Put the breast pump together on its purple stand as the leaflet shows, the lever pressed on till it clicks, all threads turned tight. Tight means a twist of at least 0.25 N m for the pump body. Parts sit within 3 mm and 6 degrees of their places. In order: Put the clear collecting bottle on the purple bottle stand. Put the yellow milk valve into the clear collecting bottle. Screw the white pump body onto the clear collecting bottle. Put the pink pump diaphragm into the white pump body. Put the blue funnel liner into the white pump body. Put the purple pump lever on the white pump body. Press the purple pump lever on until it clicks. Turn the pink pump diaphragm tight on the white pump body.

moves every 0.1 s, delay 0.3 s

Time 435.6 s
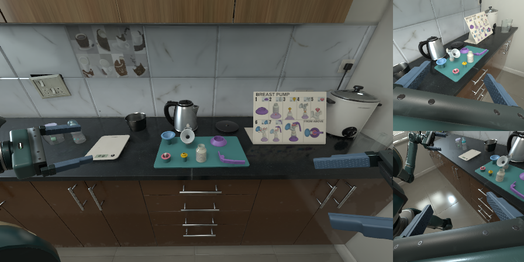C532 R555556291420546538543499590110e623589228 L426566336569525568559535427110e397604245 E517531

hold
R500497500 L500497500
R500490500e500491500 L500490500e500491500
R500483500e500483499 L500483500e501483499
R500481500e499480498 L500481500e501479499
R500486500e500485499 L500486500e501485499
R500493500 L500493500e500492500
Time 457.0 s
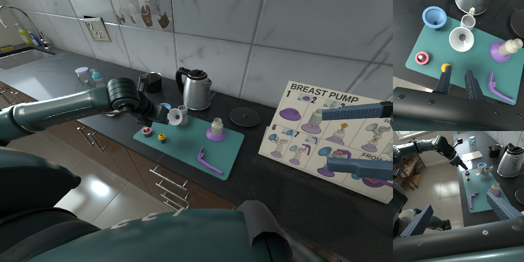C547 R557551291421546541546499589110e623583226 L470600350518585550594500466028e391558299 E519546

L495508499
L498503500
hold
hold
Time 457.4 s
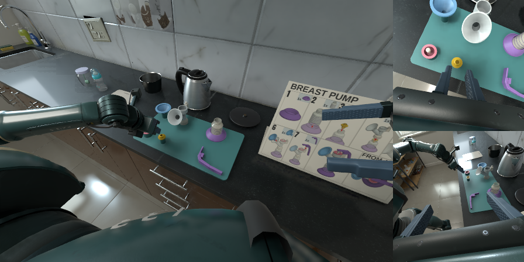C547 R557551291421546541546499589110e623583226 L463609349518585550594500465028e384554291 E519546

L501504502
L502509505
L504517510
L505521514
L505522514
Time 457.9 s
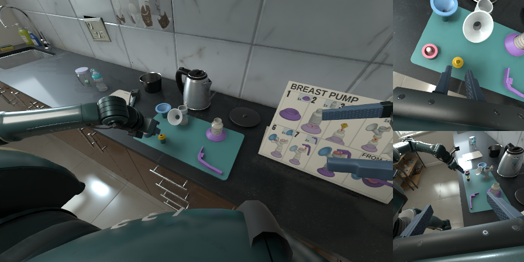C547 R557551291421546541546499589110e623583226 L463609349518585550594500465028e384554291 E519546

L504519511
L503517509e506507506
L503514509
L503512508500499500500
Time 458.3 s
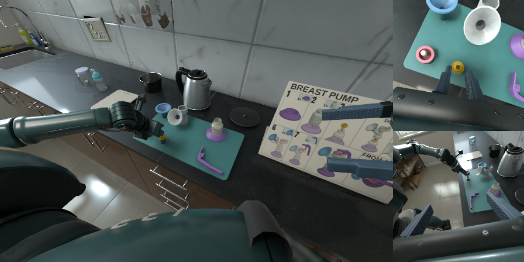C547 R557551291421546541546499589110e623583226 L464617354518585550594500465028e388560294 E519546

L502510506
hold
L500501501
hold
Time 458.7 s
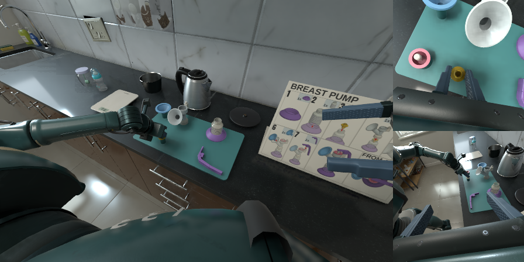C547 R557550291421546541546499589110e623583226 L466624357518585550594500466028e391563296 E519546

L500501500500500500496
hold
L500501500500500500496
hold
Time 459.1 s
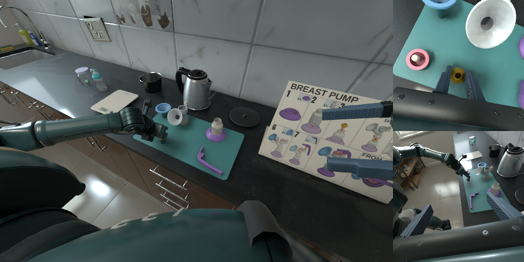C547 R557550291421546541546499589110e623583226 L466625358518585550594500466028e391564296 E519546

L500501500499500500496
hold
L500501500500500500496
hold
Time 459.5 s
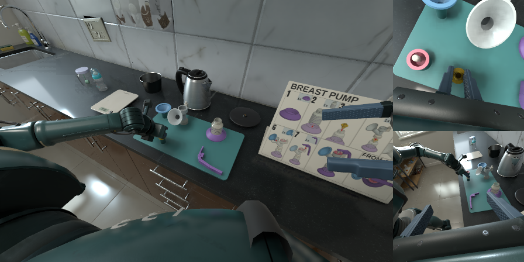C547 R557551291421546541546499589110e623583226 L466625358518585550594500466018e391564296 E519546

L500501500500500500496
L500501500500500500505
hold
hold
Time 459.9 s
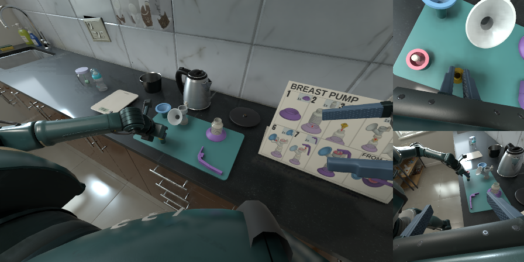C547 R557550291421546541546499589110e623583226 L466625358518585550594500466017e391564296 E519546

L500495500
L501487500
L505477502
L513474502500501500500
L531476504500502500500
L546480506500503500500
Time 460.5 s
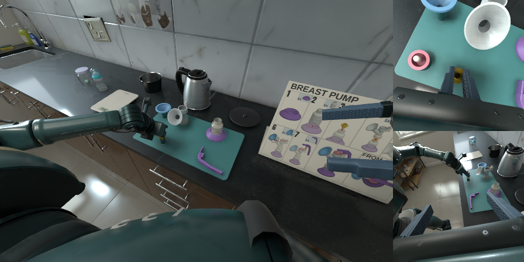C547 R557550291421546541546499589110e623583226 L466621358518585550594500466017e391563296 E519546

L555482508500503500500
L556482508500503500500
L556482507500504499500e547508530
L555483507500504499500e547503527
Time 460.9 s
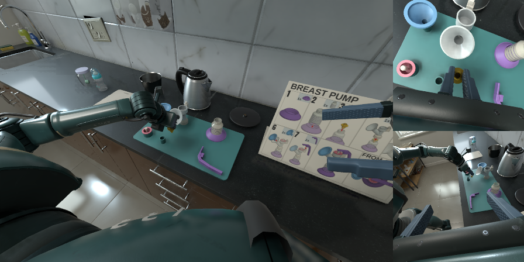C547 R557550291421546541546499589110e623583226 L484611360520585549593500462017e403568307 E519546

L552484507500503500500
L546485506500503500500
L534489504
L521493502
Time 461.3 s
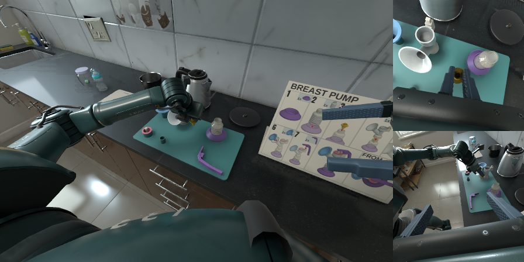C547 R557550291421546541546499589110e623583226 L504605363522585548591500458017e418571316 E519546

L509497501
hold
L500500500500501500500
hold
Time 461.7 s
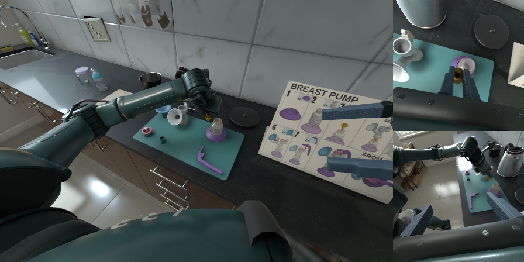C547 R557550291421546541546499589110e623583226 L516601365523585547590500456017e432570321 E519546

hold
L505500502
L511501505
L520501509501500500500
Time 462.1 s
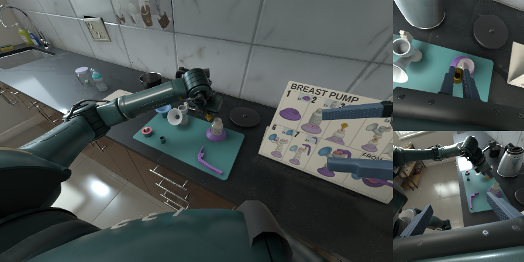C547 R557550291421546541546499589110e623583226 L517601365524585547590500456017e432570321 E519546

L525502511
L521506508501500499500
L511510505
L503513502501500500500
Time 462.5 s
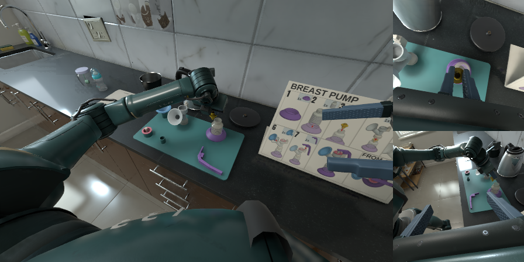C547 R557550291421546541546499589110e623583226 L522601367524585548590500456017e437570322 E519546

L501513501
L501514500
L500513500
L500512500
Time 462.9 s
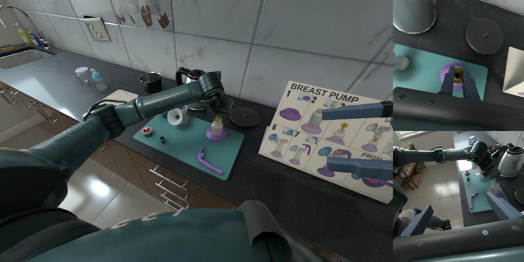C547 R557550291421546541546499589110e623583226 L527605369524584549590500456017e442571323 E519546

L499510500
hold
L500503500
hold
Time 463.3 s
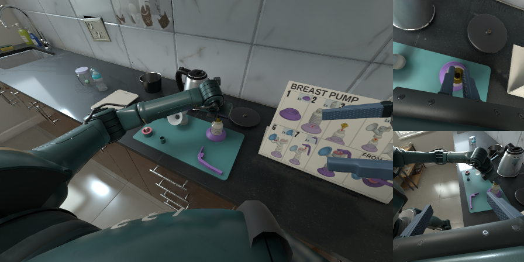C547 R557550291421546541546499589110e623583226 L527611369524584549590500456017e442574322 E519546

hold
L500501500499500500510
L500499500
hold
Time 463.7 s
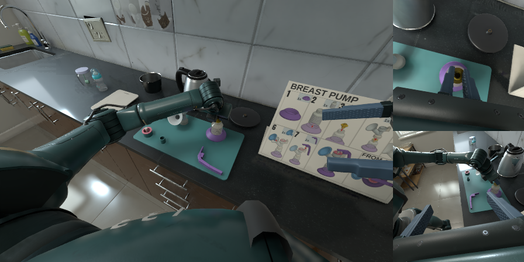C547 R557550291421546541546499589110e623583226 L527611369524584549590501456017e442574322 E519546

hold
hold
hold
R499504504 L499494497
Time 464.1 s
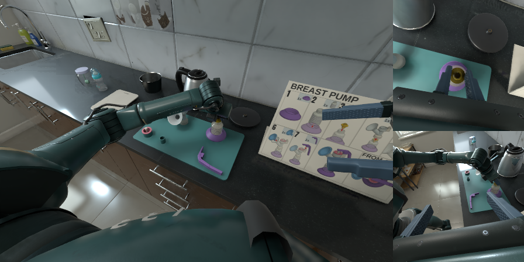C547 R557550291421546541546499589110e623583226 L527610369524584548590500456027e442574322 E519546

R497510509501502501496 L497488494
R494519518502503503500 L494478490501501501500
R492527526502504503496 L492474488501504503505
R490534533503506504500 L488479494501513508500
R489537536503507504496 L485489503501523515504
